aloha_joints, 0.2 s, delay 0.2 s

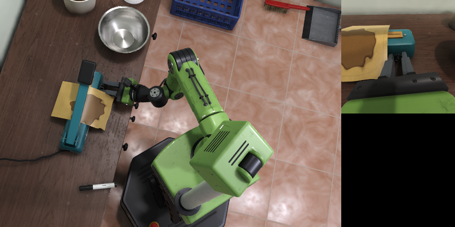R joints 11 97 2 100 -70 -41 78, 473 149 29, 69 59 -42, 70 -69 18, 22. Torso joints 330. Camera -45 465 1757, 17 -27 -95, -53 -84 14
[0.196, 1.690, 0.027, 1.737, -1.215, -0.718, 1.365, 0.24, 0.330]

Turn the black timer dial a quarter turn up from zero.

[0.196, 1.687, 0.027, 1.739, -1.212, -0.718, 1.367, 0.01, 0.330]
